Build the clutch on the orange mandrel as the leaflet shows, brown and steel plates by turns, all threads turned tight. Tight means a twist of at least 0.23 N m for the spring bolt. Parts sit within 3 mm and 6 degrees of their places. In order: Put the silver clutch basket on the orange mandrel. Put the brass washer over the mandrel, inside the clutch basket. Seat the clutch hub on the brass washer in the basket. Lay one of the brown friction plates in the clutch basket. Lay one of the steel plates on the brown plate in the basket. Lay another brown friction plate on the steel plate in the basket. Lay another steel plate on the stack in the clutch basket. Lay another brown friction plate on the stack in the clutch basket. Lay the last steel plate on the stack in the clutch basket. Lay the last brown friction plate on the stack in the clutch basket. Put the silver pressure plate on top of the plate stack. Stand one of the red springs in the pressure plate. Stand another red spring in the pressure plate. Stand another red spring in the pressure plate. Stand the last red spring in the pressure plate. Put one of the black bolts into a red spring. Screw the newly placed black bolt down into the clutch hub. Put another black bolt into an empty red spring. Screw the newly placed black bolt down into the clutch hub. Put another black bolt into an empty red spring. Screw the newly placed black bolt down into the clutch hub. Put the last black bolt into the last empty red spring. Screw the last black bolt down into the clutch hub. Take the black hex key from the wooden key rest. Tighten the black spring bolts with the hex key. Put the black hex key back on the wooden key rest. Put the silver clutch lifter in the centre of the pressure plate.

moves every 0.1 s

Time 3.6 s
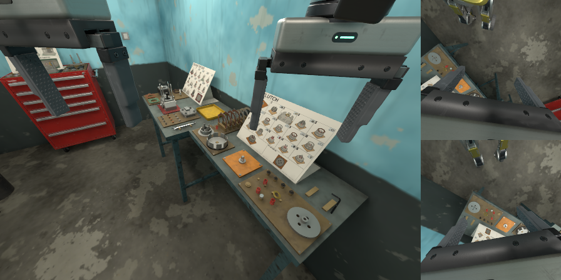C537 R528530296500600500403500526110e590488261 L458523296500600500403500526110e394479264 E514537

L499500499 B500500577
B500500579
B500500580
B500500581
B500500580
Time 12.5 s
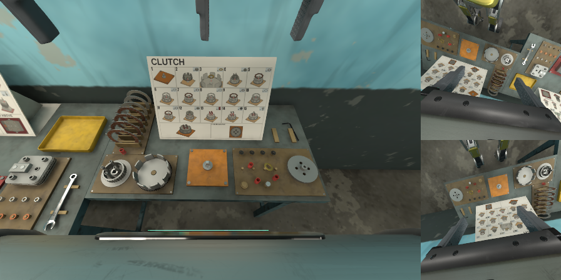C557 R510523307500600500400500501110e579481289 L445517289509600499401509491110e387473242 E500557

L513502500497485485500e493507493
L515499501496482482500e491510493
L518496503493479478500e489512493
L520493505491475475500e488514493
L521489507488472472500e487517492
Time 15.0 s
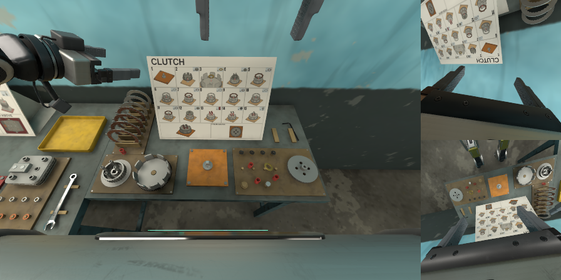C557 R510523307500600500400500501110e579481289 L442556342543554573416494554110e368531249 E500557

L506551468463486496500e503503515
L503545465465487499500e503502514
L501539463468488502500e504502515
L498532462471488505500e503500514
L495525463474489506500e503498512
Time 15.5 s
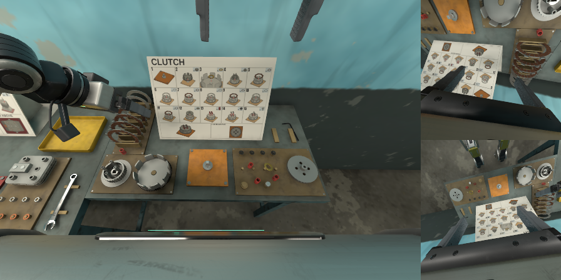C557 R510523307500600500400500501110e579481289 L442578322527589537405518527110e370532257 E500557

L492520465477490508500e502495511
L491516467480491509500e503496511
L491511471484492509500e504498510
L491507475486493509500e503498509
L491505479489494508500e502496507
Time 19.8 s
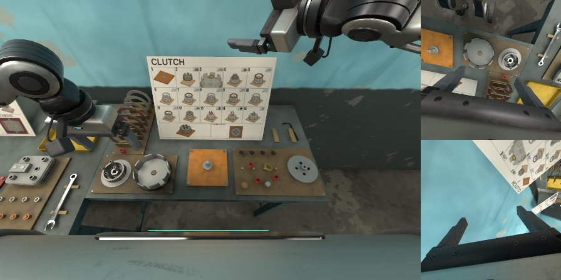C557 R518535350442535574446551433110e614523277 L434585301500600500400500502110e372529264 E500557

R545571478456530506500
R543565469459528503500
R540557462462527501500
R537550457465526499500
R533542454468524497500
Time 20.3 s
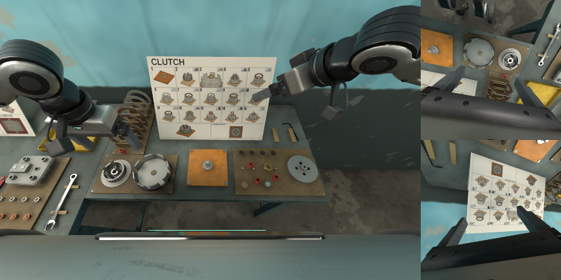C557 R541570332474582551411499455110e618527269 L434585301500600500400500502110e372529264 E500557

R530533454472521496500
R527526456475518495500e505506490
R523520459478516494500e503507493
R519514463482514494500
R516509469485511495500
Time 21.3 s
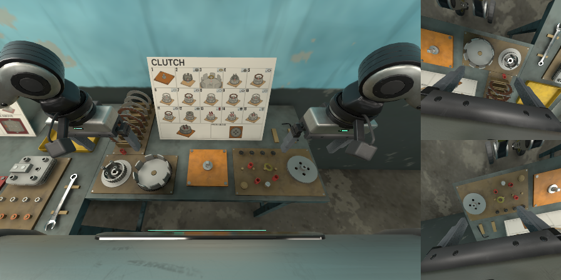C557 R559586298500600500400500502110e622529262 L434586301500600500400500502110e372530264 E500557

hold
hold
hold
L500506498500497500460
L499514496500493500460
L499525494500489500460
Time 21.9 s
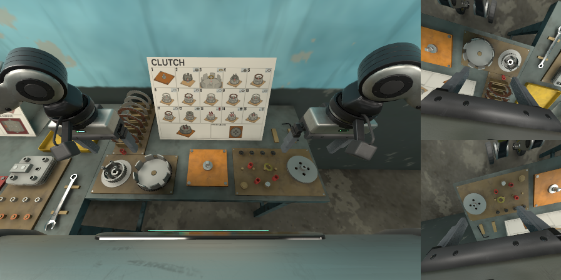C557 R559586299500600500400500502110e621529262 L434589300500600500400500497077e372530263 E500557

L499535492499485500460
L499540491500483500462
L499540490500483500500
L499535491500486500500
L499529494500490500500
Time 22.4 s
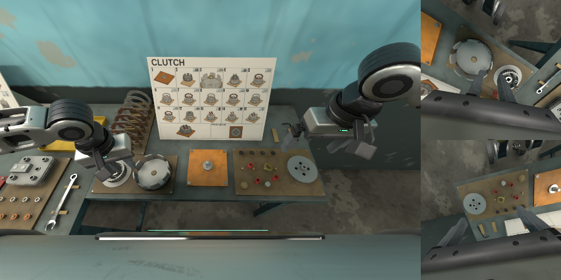C557 R559586299500600500400500502110e621529262 L434609295500600499405500468030e372537262 E500557

L499519496500494500500
L500509498
L500503499
hold
L500500500
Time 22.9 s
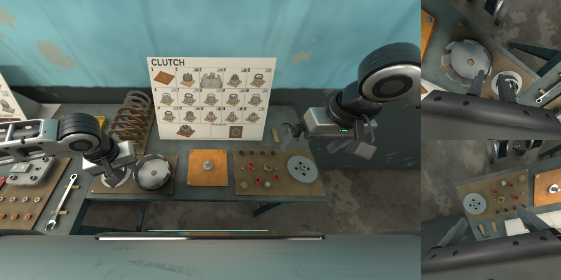C557 R559586299500600500400500502110e621529262 L433615294500600499407500463030e373539262 E500557

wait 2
L500503500
L500507500
L500513500
L500518501
L500520500
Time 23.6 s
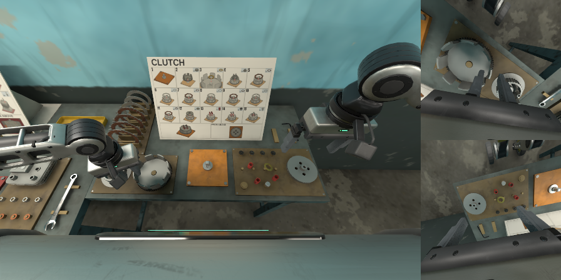C557 R559586299500600500400500502110e621529262 L434620294500600499407500463030e373541263 E500557

L500519500
L500514500
L500509500
L500504500e501500503
Le499497502
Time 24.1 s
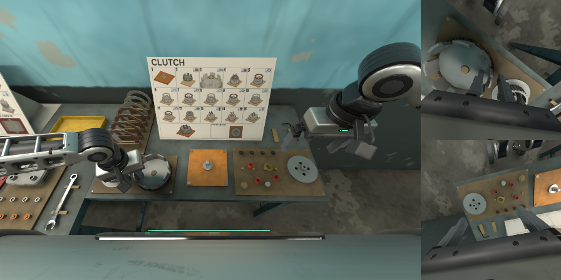C557 R559585299500600500400500502110e621529262 L434626294500600499407500463030e375543264 E500557

hold
hold
L500500500500500500470
hold
hold
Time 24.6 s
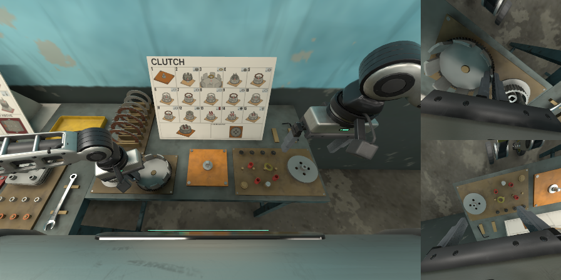C557 R559585299500600500400500502110e621529262 L434626294500600500407500463006e374543264 E500557

hold
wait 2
L500495500
L500489500
L503481501
L510476501
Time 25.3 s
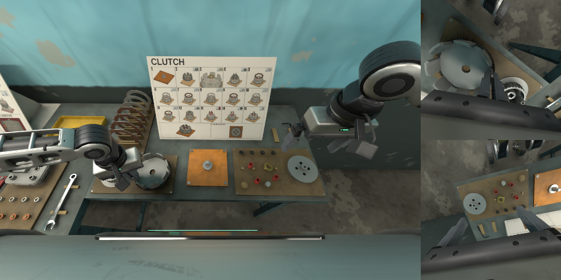C557 R559585299500600500400500502110e622529262 L434622294499600499407499463006e374542264 E500557

L523476504
L536481506
L545486508
L549490508e531513540
L550493508e536512539
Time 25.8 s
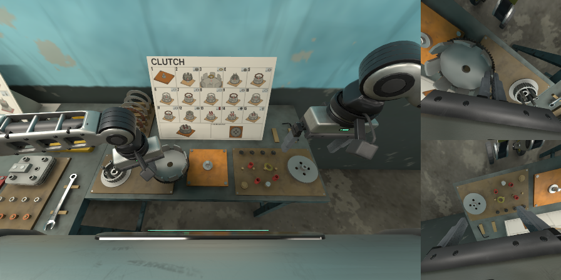C557 R559585299500600500400500502110e622529262 L453613297499600499407499463006e385546280 E500557

L550494507501500498500e539513534
L550495507e542511531
L546497506
L536500505
L524503503
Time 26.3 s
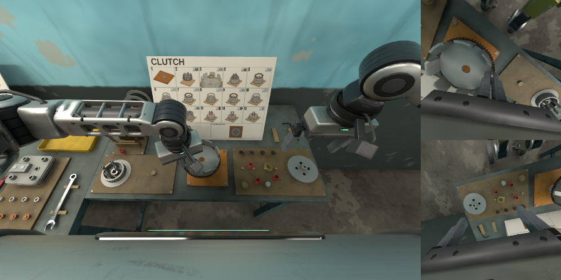C557 R559585299500600500400500502110e621529262 L478612301499600500407499463006e407552296 E500557

L512504501
L503504500
hold
hold
hold
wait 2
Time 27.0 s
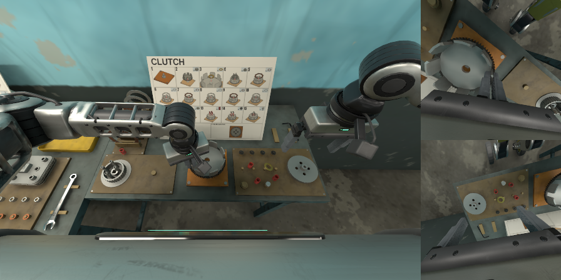C557 R559585299500600500400500502110e622529262 L481614301500600500407500463006e409554296 E500557

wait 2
L501500500
L502501500
L502502500
L501503500
L500504500
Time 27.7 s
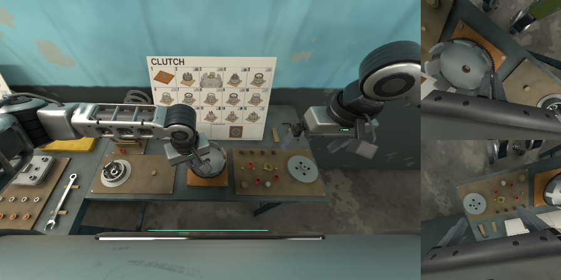C557 R559585299500600500400500502110e621529262 L482616301500600500407500463006e410555296 E500557

L500504500
L501504500
L501504500
L500503500
L500503500
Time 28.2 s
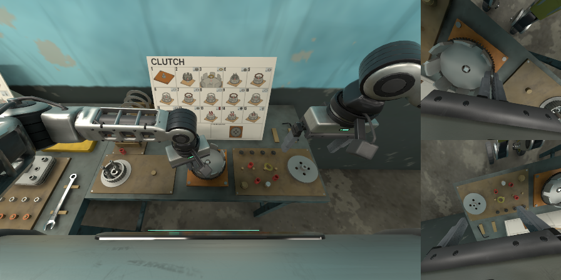C557 R559585299500600500400500502110e621529262 L482619301500600500407500463006e410556296 E500557

L500504500
L500504500
L500503500
L501503500
L501504500
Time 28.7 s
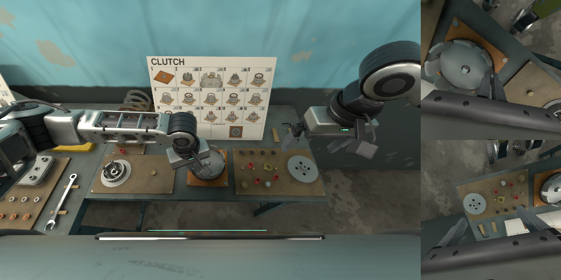C557 R559585299500600500400500502110e622529262 L482622301500600500407500463006e410557295 E500557

L500504500
L500502500
hold
hold
L500500500500500500518
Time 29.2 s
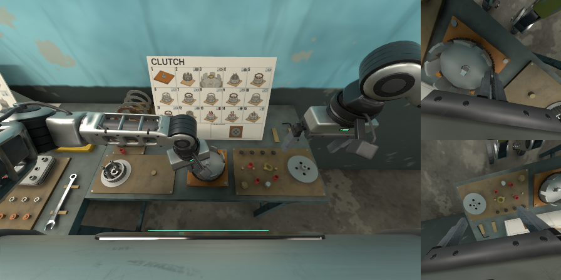C557 R559585299500600500400500502110e622529262 L482623301500600500407500463006e410558295 E500557

hold
hold
hold
R500501500500502500460 L500500500
R499505501499513501460 L500495500
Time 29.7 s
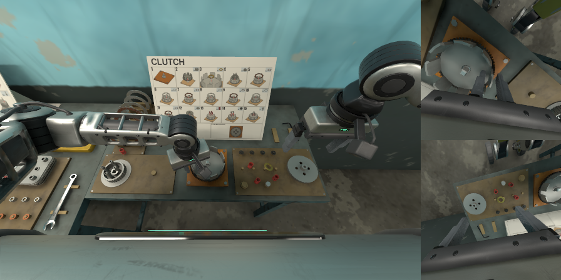C557 R559585299500600500400500503089e622529262 L482623301500600500407500463024e410558295 E500557

R497512503498526502460 L499489500
R495522506495535504471 L496481500
R493530508493540505500 L491475500e491484503
R492535509492541505500 L479476499
R491537509490540505500 L466479499
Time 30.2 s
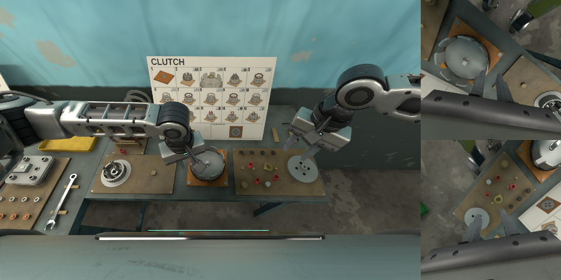C557 R556599302490599492422497563041e620534264 L477613301500600500407500463024e405552295 E500557

R491536509490537505500 L456483498
R491533508490531504500 L451485498
R493528506493517504500 L450486498
R495521505497505503500e495506507 L449486498
R498513503499501502500 L451486499
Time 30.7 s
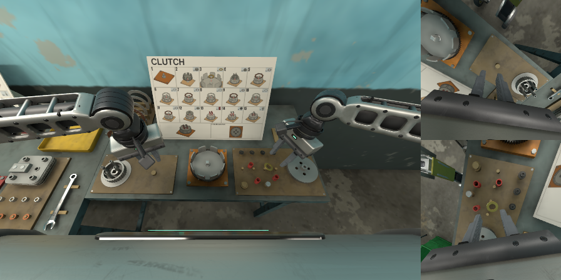C557 R552615306478596484457505590041e616542269 L450604300500600500407500463024e382541278 E500557

R499506502 L455487499
L466491499
L478494499
L490497500
L497499500
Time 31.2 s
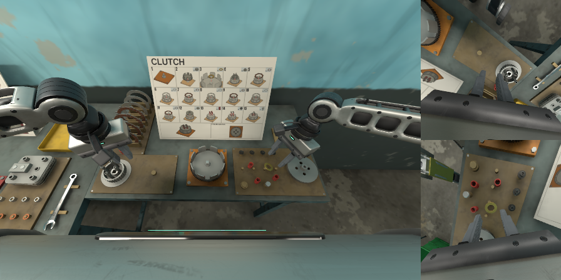C557 R552617307477596484457505590041e616542269 L435599300500600500407500463024e373535264 E500557

hold
hold
R499503500500500499500
R498506499500499498500
R497512498500499497500
R496518497500500497500
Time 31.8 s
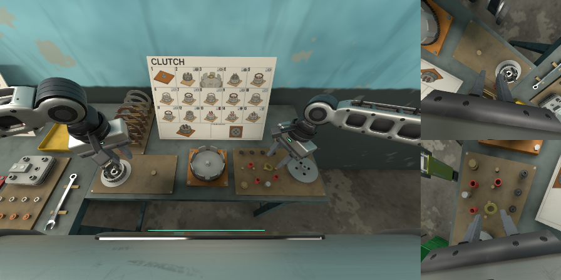C557 R551620306479596484457506590041e615543271 L434599300500600500407500463024e373535264 E500557

R496520496499500498500
R496518497
R497513498
R499508498
hold
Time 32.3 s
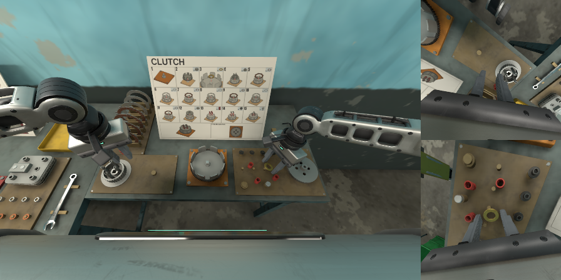C557 R550628305481597483457508590041e612547273 L434599300500600500407500463024e373535264 E500557

hold
R500500501501500500460
hold
hold
hold
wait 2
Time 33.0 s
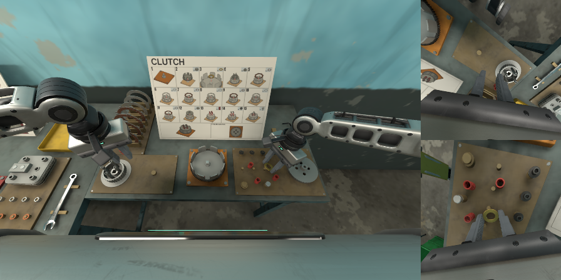C557 R550628305481597483457507590032e612548272 L434599300500600500407500463024e373535264 E500557

R500495500
R499489500
R495481500500500499500
R490477500
R477479501502500498500
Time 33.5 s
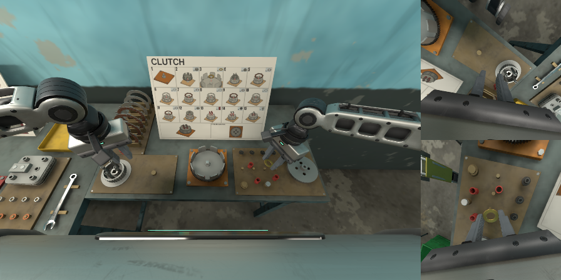C557 R546620305482597484457507590032e613545273 L434599300500600500407500463024e373535264 E500557

R465484501503500497500
R456489501504500496500e474504531
R452492501504500495500e465507535
R450492501505500495500e459509534
R450493502505500495500e455508532
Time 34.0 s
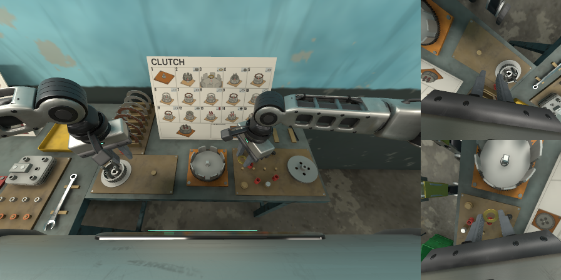C557 R521614305491599492458504590032e597549289 L434599300500600500407500463024e373535264 E500557

R450494502505500495500
R451495501505500495500
R455498500504500496500
R461503500503500497500
R473508500502500498500
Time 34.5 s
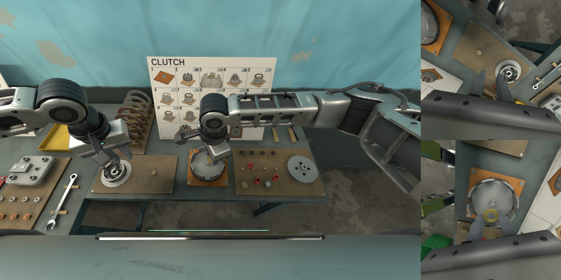C557 R497614306499600499458501591032e571553301 L434600300500600500407500463024e373535264 E500557

R486512501502500499500
R495511500e493502501
R499508500
hold
hold
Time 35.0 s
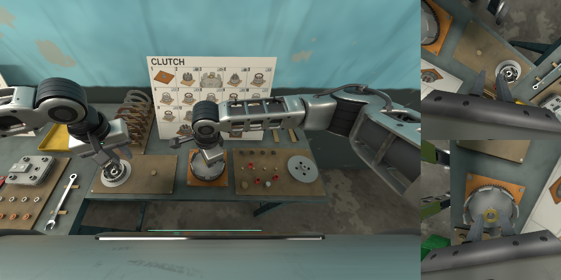C557 R495618306500600500458500591032e566554302 L434599300500600500407500463024e373535264 E500557

R500500500
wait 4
R500501500
R500503500
R500505500
R500505500
R500505500
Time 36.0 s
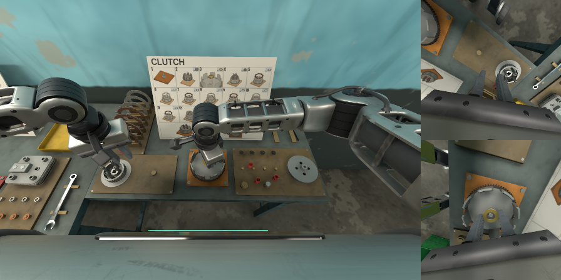C557 R495620306500600500458500591032e566555302 L434599300500600500407500463024e373535264 E500557

R500505500
R500505500
R500505500
R500505500
R500505500
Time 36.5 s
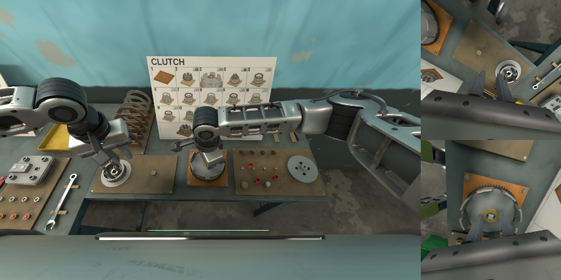C557 R495622306500600500458500591032e566556301 L434599300500600500407500463024e373535264 E500557

R499505500
R500504500
R500503500
hold
hold
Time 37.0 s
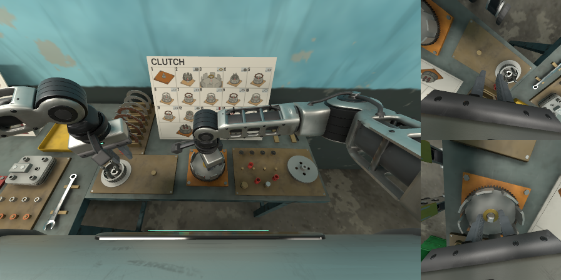C557 R494624306500600500458500591032e565557301 L434599300500600500407500463024e373535264 E500557

hold
R500500500500500500510
hold
hold
hold
R500497500
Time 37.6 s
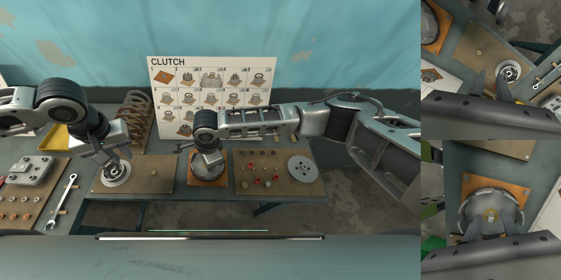C557 R494624306500600500458500591042e565557301 L434599300500600500407500463024e373535264 E500557

R500492500
R502484500500493500500 L497502500500501500540
R505476500500480500500 L493504500500504500540
R514475499500468499500 L486507500500508500527
R527478499500461499500e526475503 L477511500500513500500
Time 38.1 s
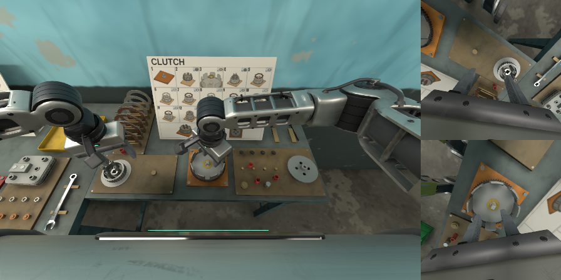C557 R499614306500600500429500570042e569551303 L430602300500600500404500472066e372534261 E500557

R539482498499458500500e538474497 L472513500500516500500
R548485498499458500500e546475490 L470514500500517500500
R552488497500458500500 L471514500500515500500
R553488497500457500500 L475514501500512500500
R553488498499460499500 L483511500500508501500
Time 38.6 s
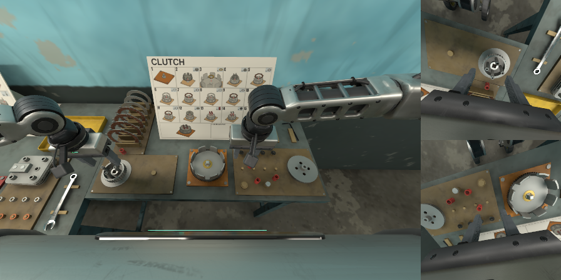C557 R526606304500600501400500497042e594538295 L415610300500600499400500499066e368531251 E500557

R553488498499464499500 L491507500
R552488498500474500500 L496503500501501500500
R550489497500488500500
R541491498 L500500500500500500500
R529493499
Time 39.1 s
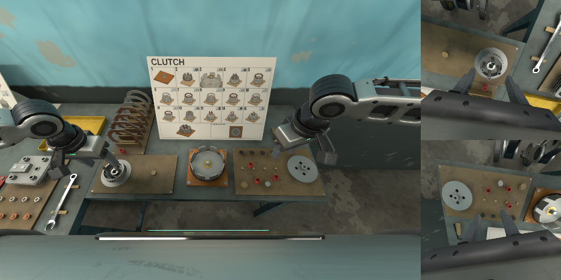C557 R551600303499600501405499467042e615531275 L413611300500600500400500500066e368531250 E500557

R516496500
R506499500
hold
hold
R500500500 L500503500
L500507500
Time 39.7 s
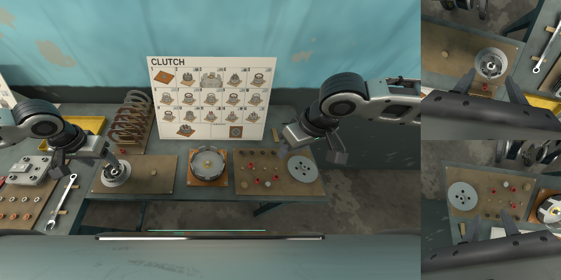C557 R554599303500600500405500467042e617530271 L413611300500600500400500500066e368531250 E500557

L499513499
L499517500500501500500
L500519500
L501518500
L500513500
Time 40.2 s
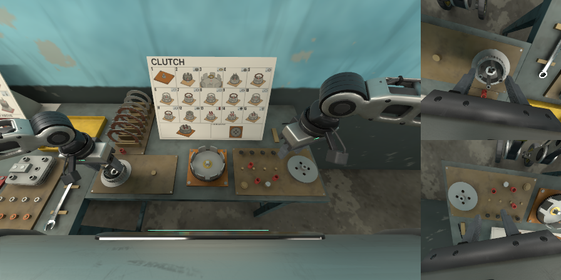C557 R554599303500600500405500468042e617530271 L413620300500600500400500501066e369534252 E500557

L500508500
hold
hold
L500500500500500500460
L500500500500500500460
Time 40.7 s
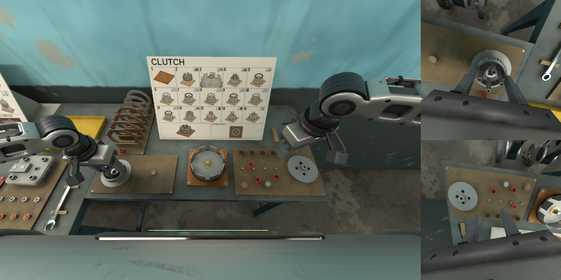C557 R554599303500600500405500468042e617530271 L413622300500600500400500501051e369535253 E500557

L500500500500500500460
L500500500500500500490
L500500500500500500490
L500500500500500500490
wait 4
L500495500
L501489500
L508482501
L517479502
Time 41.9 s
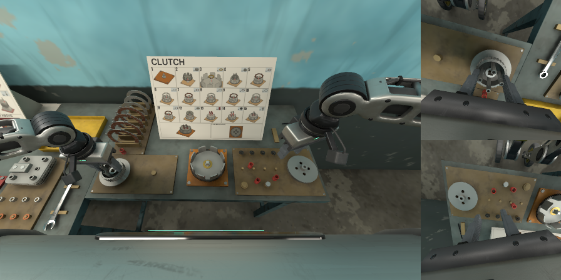C557 R554599303500600500405500467042e617530271 L415618300500600500400500501051e369534252 E500557

L531481503e505503518
L542486503e510507530
Re499495502 L548489504
L551491504
L552492505
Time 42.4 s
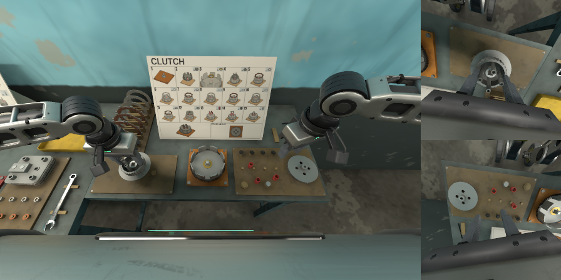C557 R554599303500600500405500467042e617528271 L437610302500600500400500501051e376538269 E500557

L552492504
L551492504
L551492504
L551492504e541507537
L552492504
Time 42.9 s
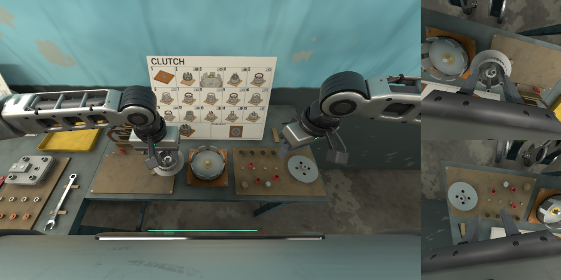C557 R554599303500600500405500467042e617528271 L465606304500600500400500501051e395546290 E500557

L552494504
L551496504
L545499504
L538503503
L525508502
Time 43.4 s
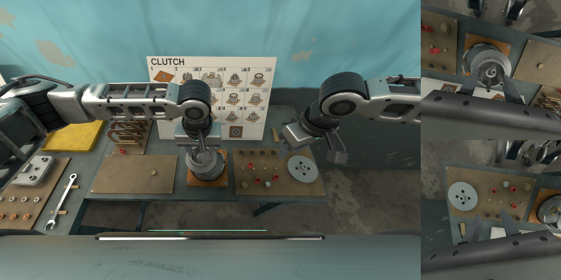C557 R554599303500600500405500467042e617528271 L491605306499600500400499501051e419550302 E500557

L512512501
L503511500
L500507500
L500503500
hold
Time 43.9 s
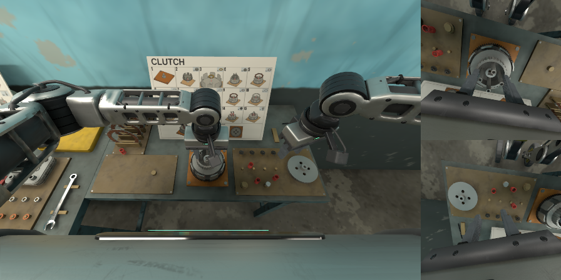C557 R554599303500600500405500467042e617528271 L494610306500600500400500501051e423552302 E500557

hold
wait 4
L500501500
L500503500
L501504500
L501504500
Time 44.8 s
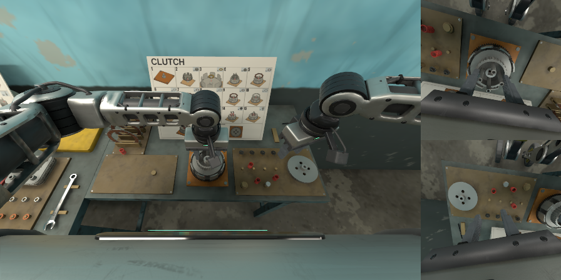C557 R554599303500600500405500468042e617528271 L495611306500600500400500501051e423553302 E500557

L500504500
L500505500
L500505500e500499500
L500504500
L500504500
